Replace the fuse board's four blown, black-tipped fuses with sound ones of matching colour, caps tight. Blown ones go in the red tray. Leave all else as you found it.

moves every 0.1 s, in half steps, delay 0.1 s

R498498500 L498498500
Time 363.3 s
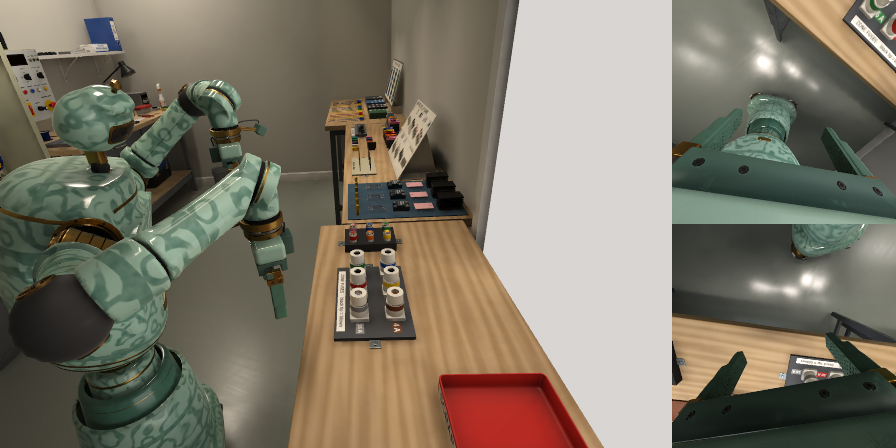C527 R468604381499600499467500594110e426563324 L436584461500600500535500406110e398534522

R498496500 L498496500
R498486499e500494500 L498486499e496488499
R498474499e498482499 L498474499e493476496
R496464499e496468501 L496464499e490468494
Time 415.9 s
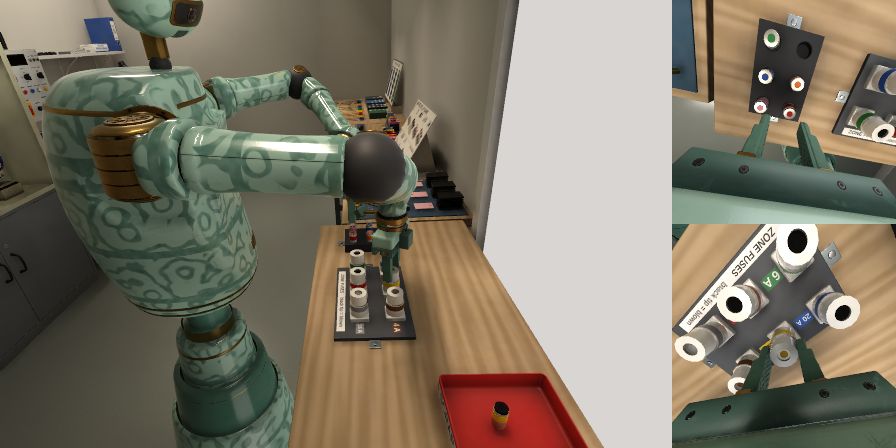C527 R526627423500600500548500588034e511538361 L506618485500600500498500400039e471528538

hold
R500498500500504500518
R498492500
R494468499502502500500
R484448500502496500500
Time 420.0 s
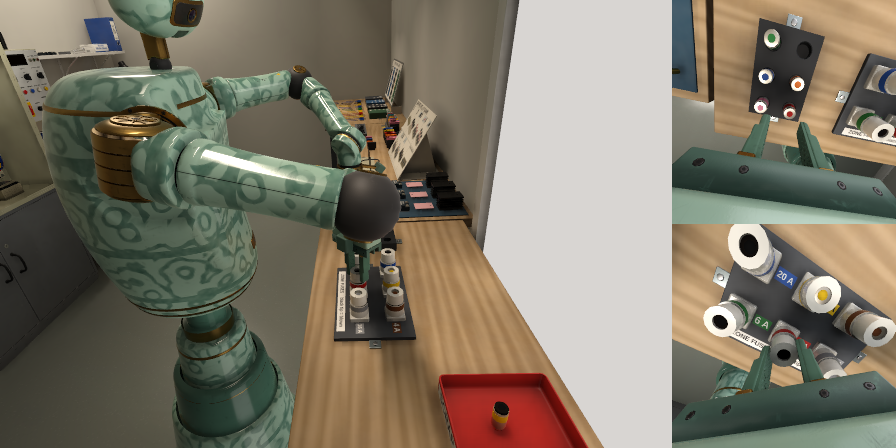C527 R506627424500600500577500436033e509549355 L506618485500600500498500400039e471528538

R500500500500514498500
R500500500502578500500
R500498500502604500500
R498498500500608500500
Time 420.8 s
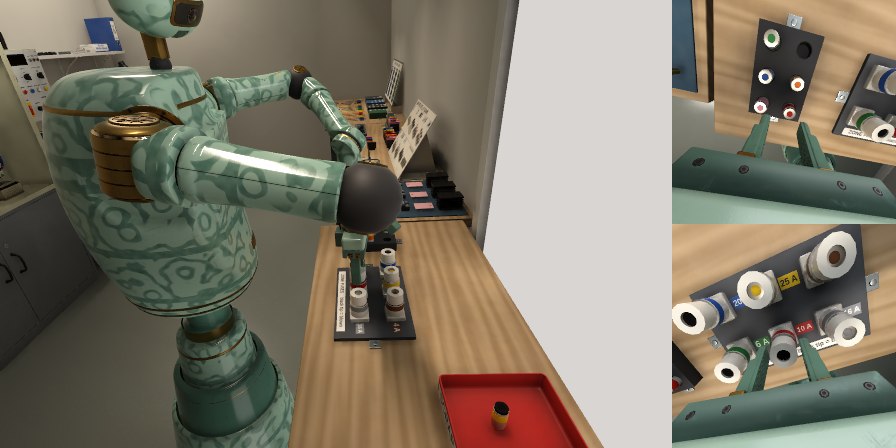C527 R506627424500600500473500404043e510547356 L506618485500600500498500400039e471528538

R500498500500608500500
R498498499500610500500
R498500499502610500500
R500500500502608500500
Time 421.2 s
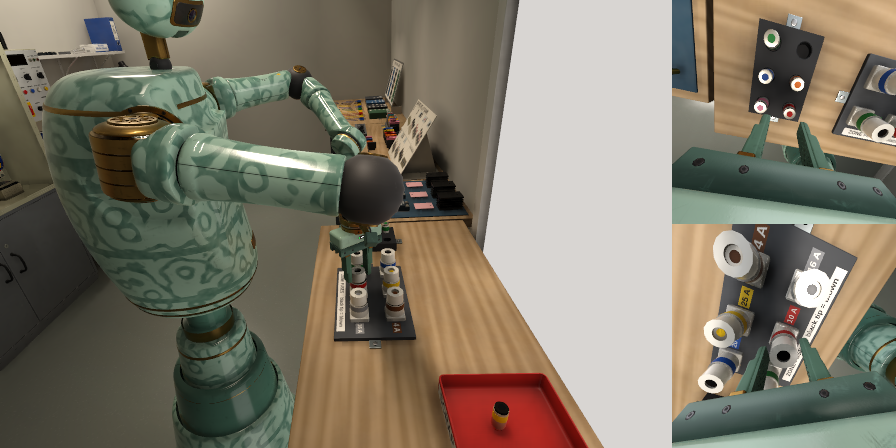C527 R506627424500600500406500465043e510544357 L506618485500600500498500400039e471528538

R500500500500608500500
R498498500500610500500
R498498500500610500500
R500500500500608500500
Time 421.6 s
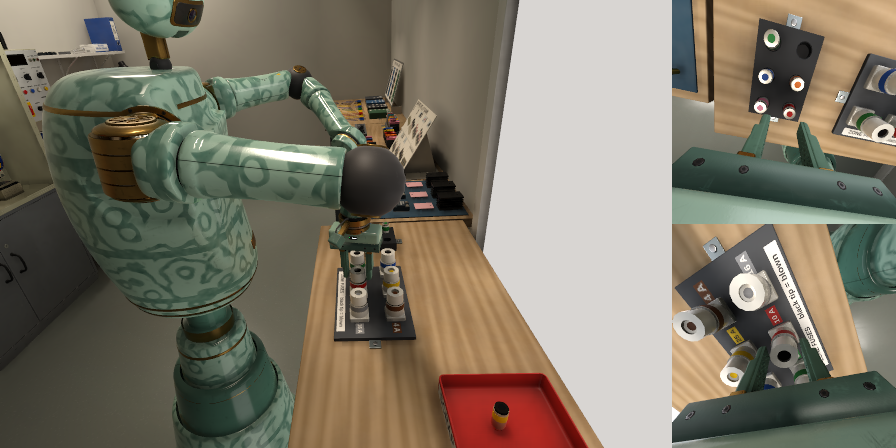C527 R506627424500600500407500537043e511542358 L506618485500600500498500400039e471528538

R500500500502608500500
R500498500502608500500
R498498500500610500500
R498498500500606500500
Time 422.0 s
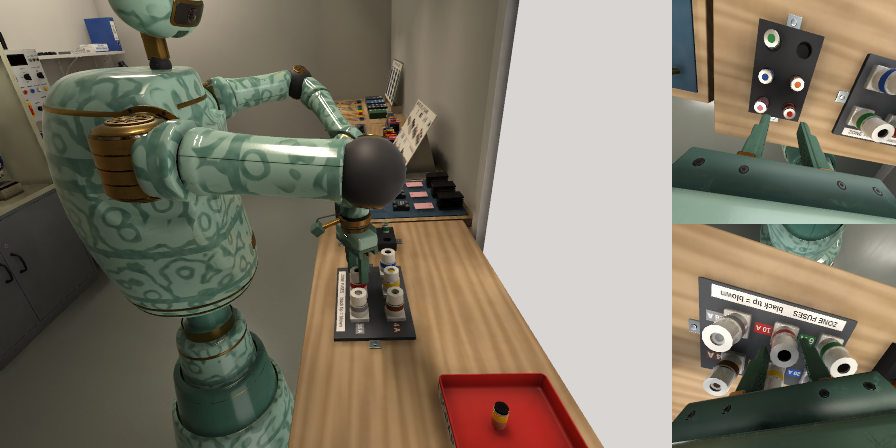C527 R506627424500600500475500597043e511538360 L506618485500600500498500400039e471528538

R500500500502584500500
R500500500502554500460
R500498498500486500460
R498498499500422500467
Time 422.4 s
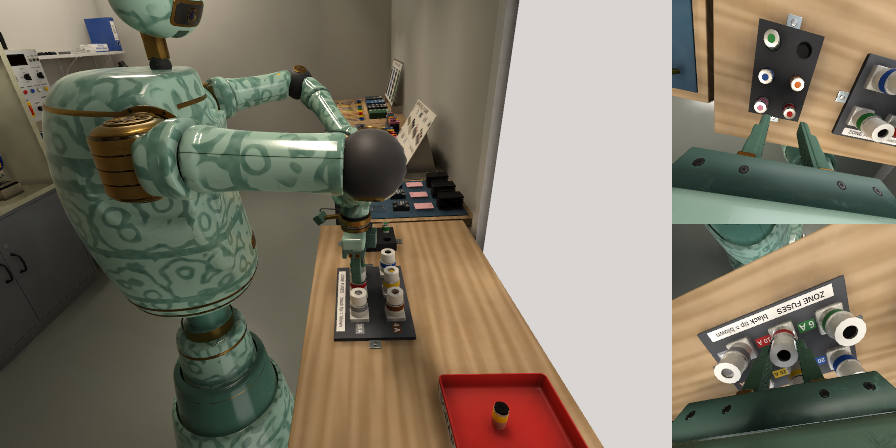C527 R506627424500600500514500599033e511537360 L506618485500600500498500400039e471528538

R498498499500396500500
R498498499498390500500
R498498499498390500500
R498498499498392500500
